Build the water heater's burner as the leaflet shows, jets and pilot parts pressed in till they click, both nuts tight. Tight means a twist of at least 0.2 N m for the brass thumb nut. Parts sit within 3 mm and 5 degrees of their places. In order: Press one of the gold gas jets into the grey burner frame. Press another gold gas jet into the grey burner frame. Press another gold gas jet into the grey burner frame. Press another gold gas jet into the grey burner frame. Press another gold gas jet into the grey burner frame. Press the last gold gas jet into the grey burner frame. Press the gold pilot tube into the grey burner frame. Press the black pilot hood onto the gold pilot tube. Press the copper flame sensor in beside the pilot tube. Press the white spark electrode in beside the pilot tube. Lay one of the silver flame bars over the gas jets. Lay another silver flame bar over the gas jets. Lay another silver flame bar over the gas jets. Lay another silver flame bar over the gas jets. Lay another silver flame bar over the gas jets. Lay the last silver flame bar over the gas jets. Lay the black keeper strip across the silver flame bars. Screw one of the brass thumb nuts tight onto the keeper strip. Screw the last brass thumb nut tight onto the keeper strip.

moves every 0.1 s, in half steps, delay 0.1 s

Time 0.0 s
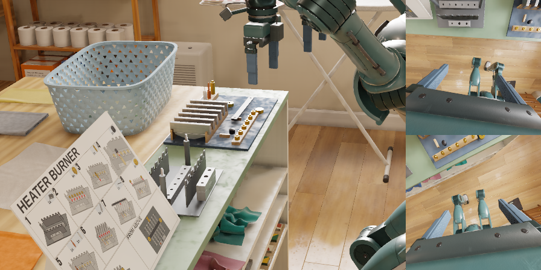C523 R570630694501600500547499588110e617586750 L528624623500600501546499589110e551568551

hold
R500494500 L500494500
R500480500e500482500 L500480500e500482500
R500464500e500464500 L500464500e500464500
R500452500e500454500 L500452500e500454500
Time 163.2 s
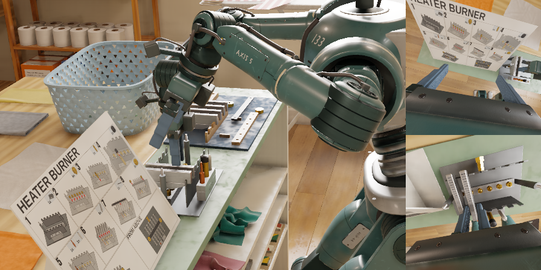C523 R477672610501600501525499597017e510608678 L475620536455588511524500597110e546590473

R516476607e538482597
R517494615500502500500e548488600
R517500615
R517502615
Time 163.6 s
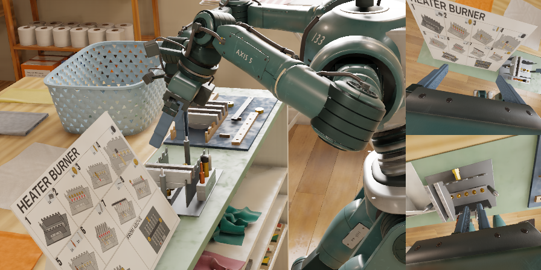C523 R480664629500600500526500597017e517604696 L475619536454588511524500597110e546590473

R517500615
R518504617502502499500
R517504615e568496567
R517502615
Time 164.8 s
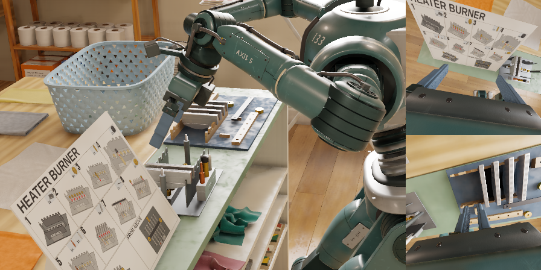C523 R491670702501600500529500596017e559607732 L475620536454588511524500597110e546590473

R502552525500502500500
R499530504
R500510500
hold
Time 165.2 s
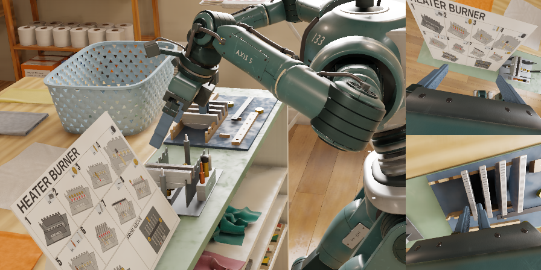C523 R493680709501600499530500595017e561610733 L475620536455588511524500597110e546590473

R500500500
R500502500500500500505
R500514500
R500526500
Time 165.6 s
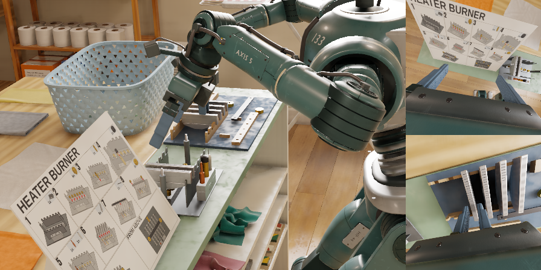C523 R493681709501600499530500595022e561610733 L475620536455588511524500597110e546590473

R499530498
R499524498
R502514499
hold
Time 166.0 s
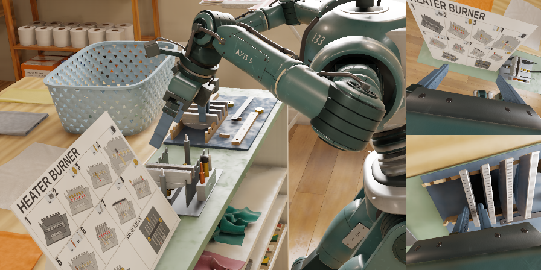C523 R493686708501600499530500595022e560612732 L475620536455588511524500597110e546590473

hold
hold
R498500501502500499478
hold
R500500500500500500500
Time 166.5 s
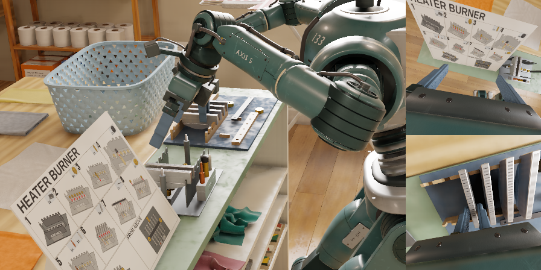C523 R493686709501600500530500595018e560612732 L475620536454588511524500597110e546590473

hold
hold
hold
R500488500
R500468500
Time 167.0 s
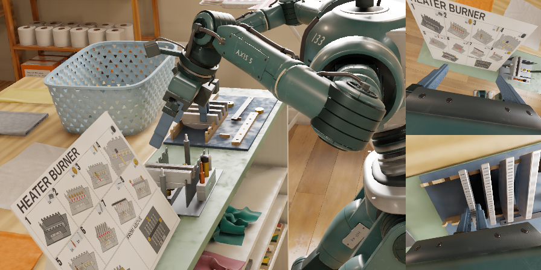C523 R493686709501600500530500595011e560612732 L475620536455588511524500597110e546590473

R499442490
R496422472500498500500e494470500
R491418444
R486430418
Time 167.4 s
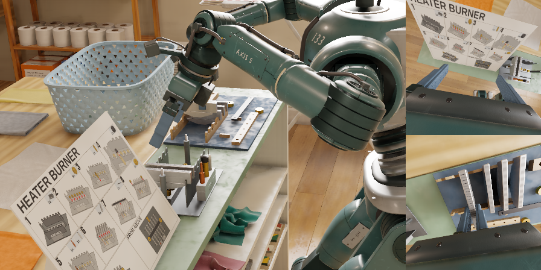C523 R492674705501600500529500596011e561609733 L475620536454588511524500597110e546590473

R484450400
R484464389500498500500
R484474387
R483478385498498501500e430488459
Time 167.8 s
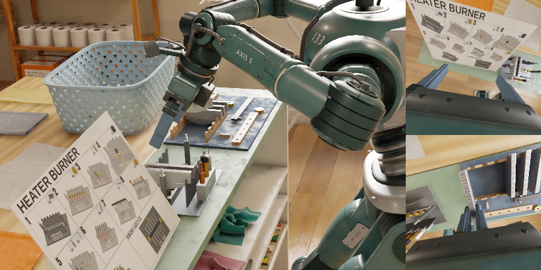C523 R489664684501600501528499596011e551605728 L475620536455588511524500597110e546590473

R483480385e428486451
R483482385e427484443
R483482385500498500500e429486438
R482480383e431486431
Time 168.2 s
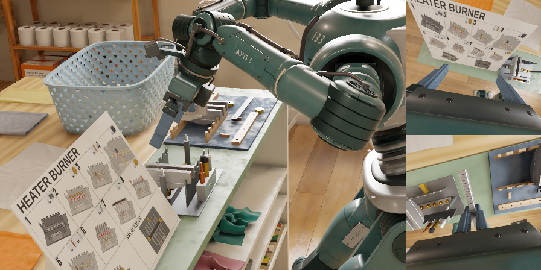C523 R485660661501600501528499596011e536602718 L475620536455588511524500597110e546590473

R484480383
R485486384498498501500
R484496387
R484510387
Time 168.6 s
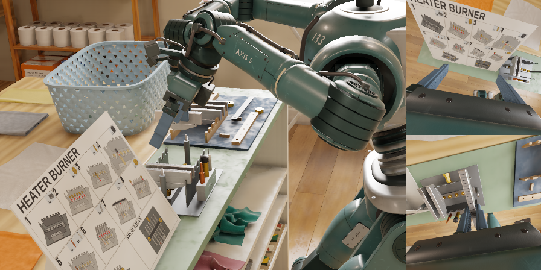C523 R482657640501600501527499596011e521600702 L475620536455588511524500597110e546590473

R486534399e457514413
R487562422501498502500e468526428
R491574450e482534453
R496568476e490532478
